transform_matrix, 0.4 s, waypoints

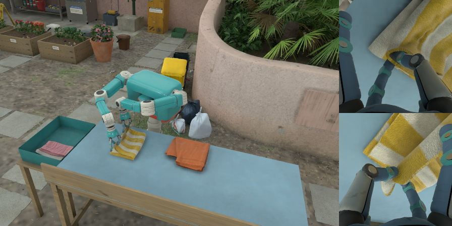R 537 44 873, -6 20 -98, -31 93 21, 2, tips 0 -3 119, 76 0 121, 0 12 121, -75 0 122. L 325 -33 877, -7 18 -98, -32 93 19, 0, tips 0 6 125, 76 0 122, 0 -8 124, -83 0 119. Base. Camera 1569 1123 2095, -71 -44 -54, -56 83 5
right matrix: -0.950 -0.306 -0.062 0.537 -0.312 0.929 0.199 0.044 -0.003 0.208 -0.978 0.873; gripper: 0.002; thumb: 0.000 -0.003 0.119; index: 0.076 0.000 0.121; middle: 0.000 0.012 0.121; ring: -0.075 0.000 0.122
left matrix: -0.946 -0.316 -0.068 0.325 -0.323 0.930 0.177 -0.033 0.007 0.190 -0.982 0.877; gripper: 0.000; thumb: 0.000 0.006 0.125; index: 0.076 0.000 0.122; middle: 0.000 -0.008 0.124; ring: -0.083 0.000 0.119
base: 0.000 0.000 0.000

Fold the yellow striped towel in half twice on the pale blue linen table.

right matrix: -0.950 -0.306 -0.066 0.539 -0.313 0.926 0.209 0.041 -0.003 0.219 -0.976 0.869; gripper: 0.000; thumb: 0.000 0.011 0.109; index: 0.076 0.000 0.122; middle: 0.000 -0.014 0.102; ring: -0.076 0.000 0.122
left matrix: -0.946 -0.316 -0.070 0.327 -0.323 0.929 0.181 -0.035 0.008 0.194 -0.981 0.874; thumb: 0.000 -0.020 0.104; middle: 0.000 0.028 0.094; ring: -0.085 0.000 0.117
